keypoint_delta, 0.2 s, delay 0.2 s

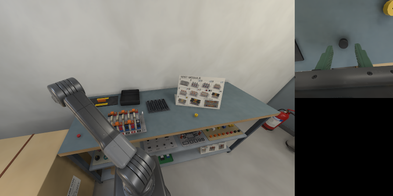R -564 636 586, 0 100 0, 16 0 -99, 45. Base. Head -11 38. Camera 684, 0 62 79, 100 0 0

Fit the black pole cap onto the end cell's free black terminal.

R500524501 B500500500
